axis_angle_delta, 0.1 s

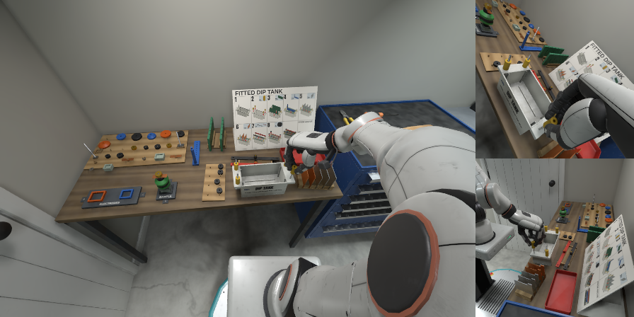R 462 -57 161, 2 0 -100, 81 58 2, 5, tips 22 51 176, 33 77 178, 9 77 178, -14 60 80, -31 59 73. Base. Camera 19 157 710, 66 0 -75, 1 -100 0

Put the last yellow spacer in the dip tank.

position: -0.1 0.0 -2.2; rotation: -0.32 -0.89 -0.32 0.1; gripper: 0.0; thumb: 0.0 1.7 -0.5; index: -0.2 -0.9 -0.4; middle: -0.1 -0.9 -0.4; ring: -0.1 0.1 -0.1; little: 0.1 0.0 0.0
base: 0.0 0.0 0.0
